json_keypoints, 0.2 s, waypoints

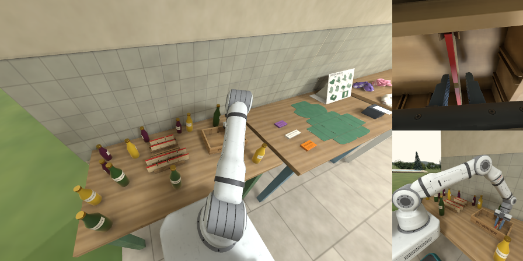R 508 -379 40, -39 6 -92, -14 -99 0, 26. Base. Camera -1 118 769, 65 -27 -71, -39 -92 0
{"arm": {"points": [553.9, -385.6, 150.8, 510.7, -356.1, 40.4, 504.4, -401.7, 40.2]}, "base": [0.0, 0.0, 0.000]}

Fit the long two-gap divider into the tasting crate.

{"arm": {"points": [552.6, -371.8, 203.1, 509.6, -342.7, 92.4, 503.9, -388.4, 92.2]}, "base": [0.3, 0.0, -0.001]}
